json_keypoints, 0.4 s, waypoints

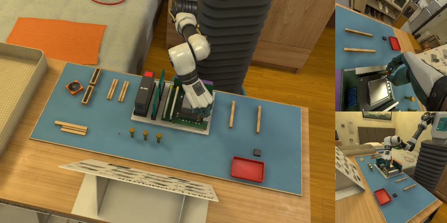R 555 -244 98, 0 1 -100, 85 53 0, 8, tips 13 35 124, 25 57 125, 6 57 125, -10 43 56, -22 41 51. Base. Camera 1211 -505 1113, -54 12 -83, 15 99 5
{"arm": {"points": [555.2, -245.3, 218.0, 543.2, -251.4, 98.0, 566.5, -236.7, 98.1], "thumb": [13.3, 35.0, 124.1], "index": [25.0, 57.5, 125.2], "middle": [5.6, 57.5, 124.7], "ring": [-10.4, 42.7, 56.0], "little": [-21.8, 41.4, 51.1]}, "base": [0.0, 0.0, 0.000]}

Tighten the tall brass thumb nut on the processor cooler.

{"arm": {"points": [555.1, -244.7, 218.2, 545.5, -247.1, 98.2, 563.9, -239.3, 98.2], "thumb": [23.7, 58.3, 114.9], "index": [21.6, 45.4, 120.3], "middle": [5.3, 46.8, 119.4], "ring": [-10.7, 42.9, 55.7], "little": [-21.1, 40.5, 51.9]}}
